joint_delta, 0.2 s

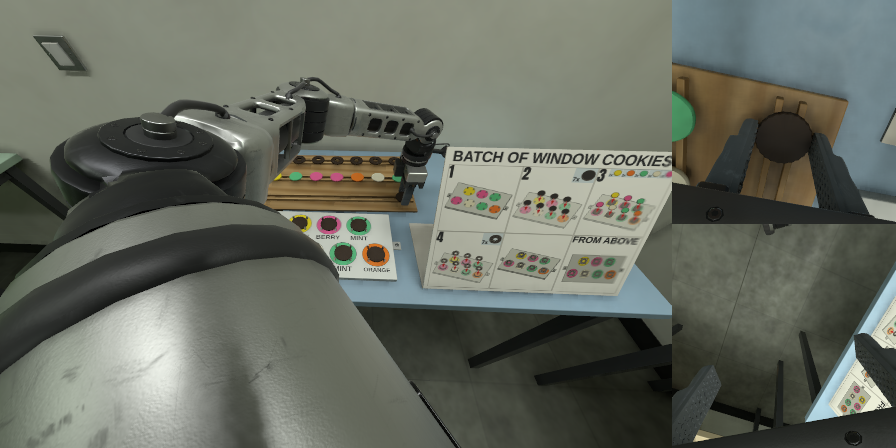R joints 111 42 -66 115 -56 115 -95, 305 -152 400, 0 0 -100, 0 100 0, 110. L joints 70 49 -86 63 -97 75 -21, 524 382 28, 0 0 -100, -58 -82 0, 43. Torso joints 481. Base. Head 57 50. Camera 82 65 500, 35 54 -77, 84 -54 0

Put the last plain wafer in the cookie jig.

R500500500501500500500500 L504509501517500506507494 B500500500 E500500
